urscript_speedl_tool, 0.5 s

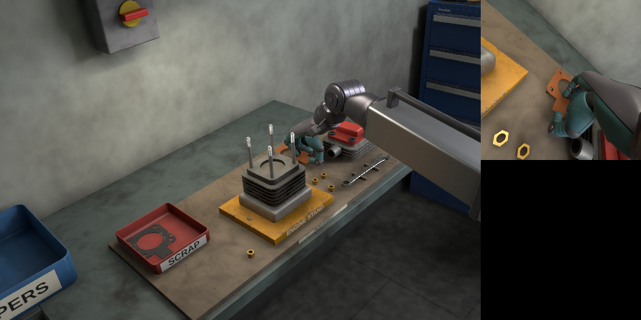R 94 642 1018, 0 100 0, -68 0 74, 16, tips 17 23 104, 17 71 105, 6 36 86, -9 31 78, -18 32 70. Base. Camera 658, -6 52 85, 99 11 0

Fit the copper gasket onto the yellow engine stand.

speedl(in_tool([0.000, 0.000, -0.018, 0.00, 0.00, 0.00]), a=5)
rq_move(255)
set_thumb([0.001, 0.008, -0.002])
set_index([0.003, -0.009, -0.002])
set_middle([0.000, -0.005, -0.012])
set_ring([0.000, -0.003, -0.010])
set_little([0.002, -0.002, -0.013])
set_base([0.000, 0.000, 0.000])
